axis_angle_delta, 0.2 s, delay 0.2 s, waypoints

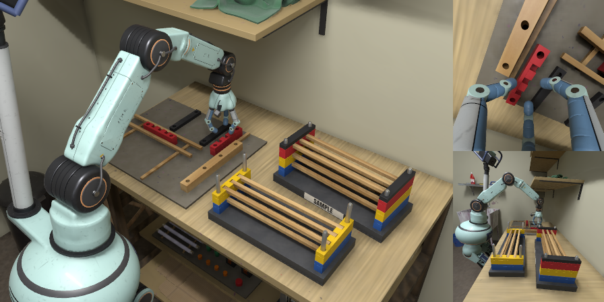R 551 57 83, 0 0 -100, -3 100 0, 46, tips 0 -31 147, 27 15 147, -27 16 147. Base. Camera -426 -884 1033, 57 55 -61, 67 -74 -4

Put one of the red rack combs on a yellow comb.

position: 0.0 0.0 -3.4; rotation: -0.01 -0.68 -0.73 0.3; gripper: 4.6; thumb: 0.0 0.0 0.0; index: 0.1 0.0 0.0; middle: 0.0 0.0 0.0
base: 0.0 0.0 0.0
